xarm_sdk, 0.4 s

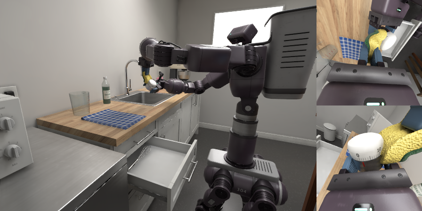R 659 133 463, 2 100 1, 75 -2 66, 61. L 687 131 559, 15 -9 -98, -99 0 -15, 11. Camera 111 1136 643, 41 -87 -26, -90 -43 1
right.set_servo_cartesian([659.3, 132.8, 463.3, 89.3, -48.8, 179.3])
right.set_gripper_position(550)
left.set_servo_cartesian([686.5, 131.4, 559.3, -171.4, -5.2, -90.7])
left.set_gripper_position(99)

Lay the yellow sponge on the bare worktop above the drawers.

right.set_servo_cartesian([649.5, 135.0, 456.6, 90.2, -44.8, 179.7])
right.set_gripper_position(461)
left.set_servo_cartesian([698.6, 139.2, 569.8, -169.2, -4.4, -89.9])
left.set_gripper_position(52)
